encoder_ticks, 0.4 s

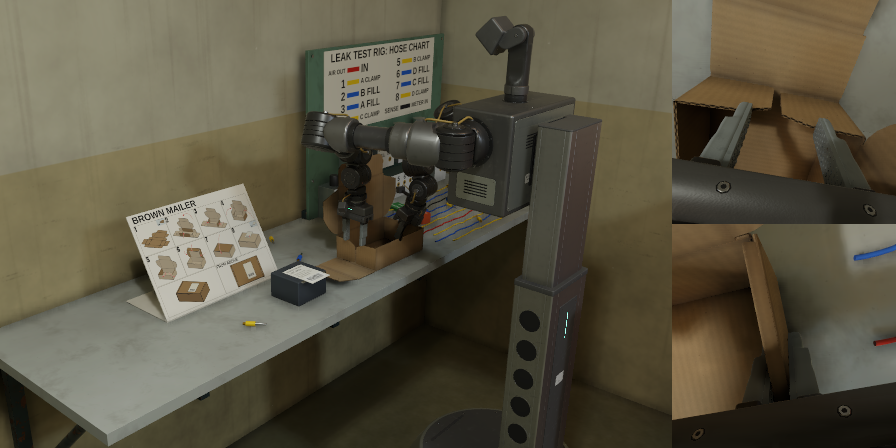R joints 82 10 -121 106 -64 -41 5, 489 -106 831, 43 -1 -90, 0 -100 1, 9. L joints 91 17 -116 101 -65 -4 82, 483 139 887, 2 0 -100, 100 0 2, 56. Torso joints 791. Base. Camera -913 1779 1721, 63 -70 -34, -74 -67 1
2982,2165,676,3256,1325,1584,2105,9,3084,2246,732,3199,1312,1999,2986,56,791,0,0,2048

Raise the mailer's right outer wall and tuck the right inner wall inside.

2960,2168,668,3221,1365,1581,2052,9,3069,2241,725,3168,1319,2010,2965,58,789,0,0,2048
